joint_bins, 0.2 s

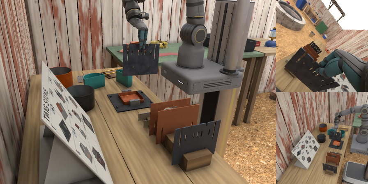R joints -5 0 -9 117 50 73 -114, 380 117 292, 3 18 -98, -1 98 18, 0, tips 13 32 104, 18 41 105, 2 42 105. Torso joints 588. Base. Camera 729 958 497, -34 -85 -41, -93 36 3

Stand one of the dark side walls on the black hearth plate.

128 128 128 128 128 128 128 0 128 128 128 128 128 128 128 128 128 128 135 106 128
